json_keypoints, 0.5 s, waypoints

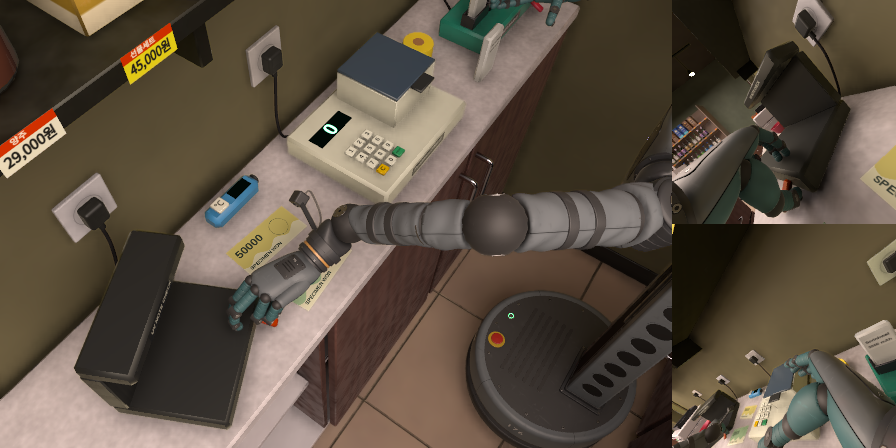R 423 -117 234, 11 98 -16, 99 -11 -1, 96, tips 15 -12 123, 21 106 124, 4 106 125, -13 107 122, -28 104 102. L 501 591 31, 11 55 -83, -27 -79 -55, 46, tips 17 -16 124, 23 -77 126, 6 -77 125, -10 -40 66, -22 -39 60. Camera 156 832 909, 32 -44 -84, -81 -59 0
{"right": {"points": [410.0, -234.8, 253.6, 365.4, -110.7, 234.4, 480.7, -123.6, 233.6], "thumb": [14.9, -12.0, 123.1], "index": [21.1, 105.6, 124.2], "middle": [3.9, 106.3, 125.3], "ring": [-12.6, 106.7, 121.6], "little": [-28.1, 104.3, 102.2]}, "left": {"points": [487.9, 525.1, 131.1, 492.0, 564.4, 13.0, 509.7, 616.8, 49.8], "thumb": [17.4, -15.8, 124.1], "index": [23.2, -77.2, 125.8], "middle": [6.3, -77.2, 125.1], "ring": [-10.0, -40.2, 65.8], "little": [-21.7, -38.9, 59.6]}}

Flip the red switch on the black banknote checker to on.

{"right": {"points": [410.2, -234.3, 253.8, 365.6, -110.2, 234.5, 480.9, -123.1, 233.8]}, "left": {"points": [501.8, 530.4, 127.5, 484.9, 573.9, 13.7, 511.7, 614.2, 38.0], "thumb": [14.4, -20.3, 123.8], "index": [23.7, -77.9, 124.8], "middle": [6.3, -76.1, 124.6], "ring": [-10.0, -40.2, 65.9], "little": [-21.5, -38.9, 59.7]}}
